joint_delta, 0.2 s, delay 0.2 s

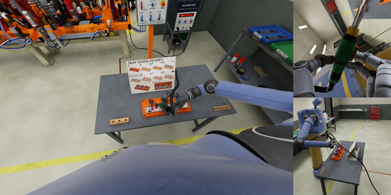R joints 29 71 -63 122 -34 52 -116, 398 -156 249, -32 95 -2, -53 -20 -83, 36, tips 0 -31 158, 15 38 162, -15 18 161. Torso joints 862. Base. Head -8 58. Camera 123 -19 843, 52 -7 -85, -14 -99 -1

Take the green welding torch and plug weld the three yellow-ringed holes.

R458524529487585596549485t500512496i500486494m500486494 B500500500
